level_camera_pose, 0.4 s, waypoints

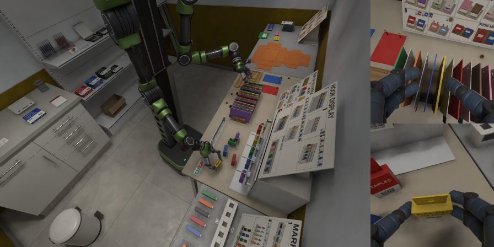R 81 945 448, 53 71 -47, -67 0 -75, 46, tips 0 -32 145, 12 31 147, -12 31 147. L 370 781 1017, 60 77 -24, -37 0 -93, 36, tips 0 27 145, 12 -26 147, -12 -26 147. Base. Camera 996, -9 77 63, 99 12 0
R520736362553571453433500425046t500500500i500500500m500500500 L593695504560577476463500407036t500500500i500500500m500500500 B500500500

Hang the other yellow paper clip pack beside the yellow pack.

R521728363553571453434500425030t500517496i500488497m500488497 L592695504560577476463500407036
